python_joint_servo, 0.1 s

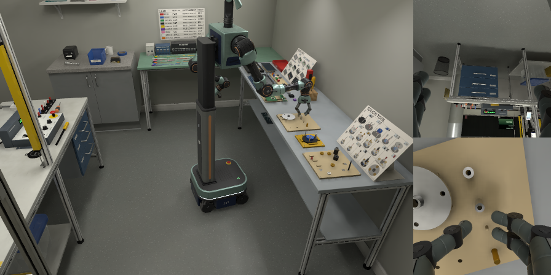R joints 23 7 73 5 -92 22, 552 -298 923, 6 -3 -100, 91 -41 7, 24, tips 0 -21 145, 12 20 147, -12 19 146. L joints -41 7 102 1 -111 84, -27 299 848, -76 10 -65, -14 -99 0, 126, tips 0 75 145, 12 -74 147, -12 -74 147. Torso joints 887. Base. Camera -720 -1947 1964, 25 80 -54, 95 -30 -1
right.servo_j([0.393, 0.125, 1.281, 0.089, -1.614, 0.383])
right.gripper.move(0.024)
right.move_thumb(0.000, -0.021, 0.145)
right.move_index(0.012, 0.020, 0.147)
right.move_middle(-0.012, 0.019, 0.146)
left.servo_j([-0.710, 0.129, 1.786, 0.025, -1.938, 1.467])
left.gripper.move(0.126)
left.move_thumb(0.000, 0.075, 0.145)
left.move_index(0.012, -0.074, 0.147)
left.move_middle(-0.012, -0.074, 0.147)
torso.move(0.887)
base.move(0.000, 0.000, 0.000)

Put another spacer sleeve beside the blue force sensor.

right.servo_j([0.399, 0.090, 1.254, 0.058, -1.591, 0.346])
right.move_index(0.012, 0.020, 0.146)
right.move_middle(-0.012, 0.020, 0.146)
left.servo_j([-0.711, 0.129, 1.786, 0.025, -1.938, 1.467])
